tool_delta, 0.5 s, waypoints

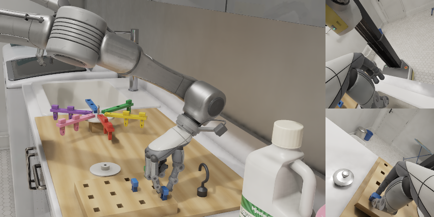R 22 468 870, 0 100 0, -92 0 -38, 3, tips 16 35 135, 17 61 136, 6 47 80, -11 44 71. L -502 355 1770, 0 100 0, 37 0 93, 38, tips 14 -23 134, 26 -77 136, 7 -77 136, -11 -43 71. Base. Camera 541, 1 30 95, 100 -4 0

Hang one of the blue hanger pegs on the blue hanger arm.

R499500471500500504498t501513496i502489496m501500494r500500495 L500500500500500500499t500500500i500500500m500501500r500500500 B500500500
